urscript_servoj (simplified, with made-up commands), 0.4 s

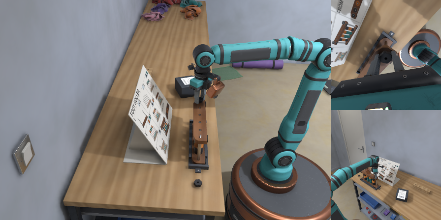R joints -27 -12 105 0 86 -130, 486 218 1018, 0 0 -100, -39 -92 0, 32. Base. Camera 178 1403 1824, 31 -75 -58, -93 -38 0
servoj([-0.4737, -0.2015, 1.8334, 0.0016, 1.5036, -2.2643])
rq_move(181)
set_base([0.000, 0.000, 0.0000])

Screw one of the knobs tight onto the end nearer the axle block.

servoj([-0.4765, -0.2013, 1.8336, -0.0022, 1.5046, -1.3939])
rq_move(255)
